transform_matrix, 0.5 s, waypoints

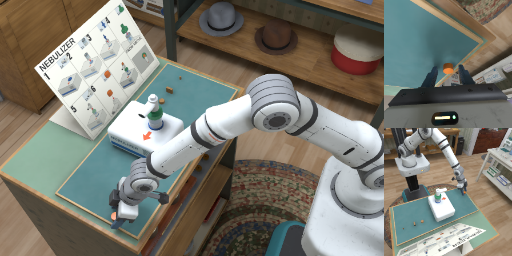R 672 340 28, 40 23 -89, -49 87 0, 52. Camera 242 732 1105, 26 -56 -79, -91 -41 -1
matrix: -0.774 -0.491 0.399 0.672 -0.435 0.871 0.228 0.340 -0.460 0.003 -0.888 0.028; gripper: 0.052

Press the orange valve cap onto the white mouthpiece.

matrix: -0.770 -0.492 0.407 0.671 -0.433 0.871 0.232 0.339 -0.469 0.002 -0.883 0.030; gripper: 0.007
